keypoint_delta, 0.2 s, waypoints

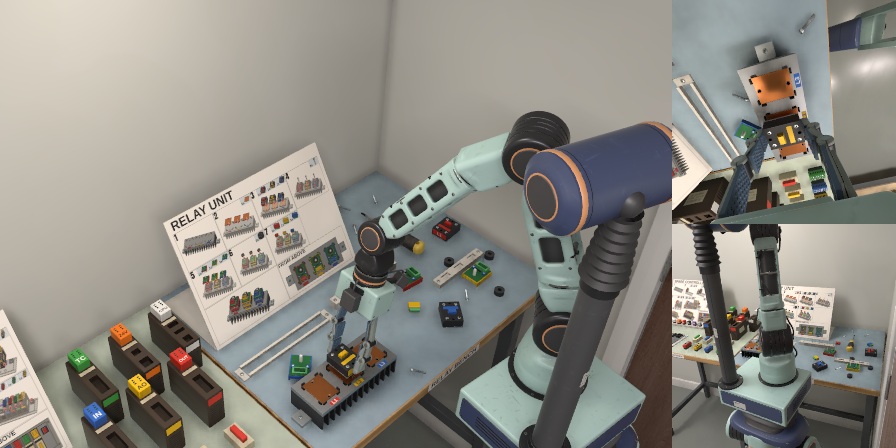R 69 1283 1094, -18 97 -18, 71 0 -71, 57. Base. Camera 1382, 2 65 76, 100 -4 0

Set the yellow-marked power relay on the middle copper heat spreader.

R500499500506500494494501506
